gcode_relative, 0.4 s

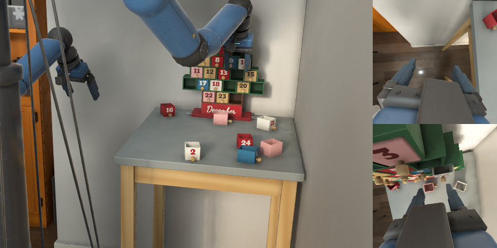R 747 -332 966, 41 7 -91, 16 -99 0, 56. L 548 149 864, 50 -4 -87, -9 -100 0, 94. Base. Camera -852 -651 1259, 91 28 -30, 30 -95 4

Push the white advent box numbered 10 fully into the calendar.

T1 G91 G1 X18.4 Y9.4 Z-1.2 A0.2 B-0.9 C0.0 S56.3
